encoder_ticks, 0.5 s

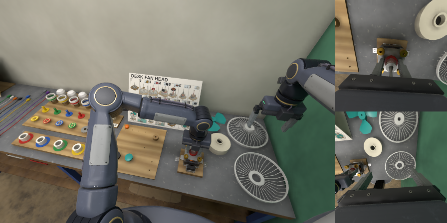R joints -18 17 -20 83 -14 80 1, 465 -281 284, 0 0 -100, -1 -100 0, 110. L joints 0 58 54 98 -61 75 78, 411 -34 107, 0 0 -100, -1 -100 0, 39. Torso joints 515. Base. Camera 53 15 711, 69 14 -71, 19 -98 0
1845,2243,1815,2994,1885,2961,2061,110,2049,2713,2661,3159,1349,2899,2932,39,515,0,0,2048

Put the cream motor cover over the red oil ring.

1845,2243,1815,2995,1885,2960,2061,110,2050,2691,2695,3142,1373,2941,2921,47,516,0,0,2048
